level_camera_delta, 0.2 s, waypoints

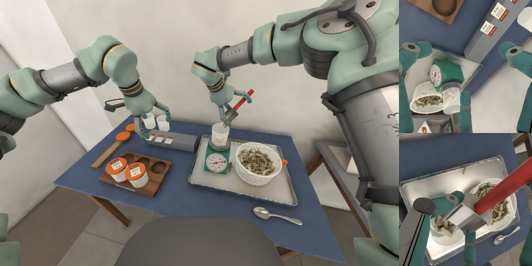R 135 292 505, 50 80 34, 54 2 -84, 89, tips 0 -11 147, 68 41 144, -54 42 145. L -176 298 408, 8 96 27, -74 -13 66, 96, tips 0 56 146, 48 -28 147, -49 -28 146. Base. Head 0 40. Camera 1368, 0 65 76, 100 0 0

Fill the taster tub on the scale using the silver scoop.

R508484493500501500486t500522486i498490502m505479502 L500500500500500500501t500500500i500500500m500500500 B500500500 E500500
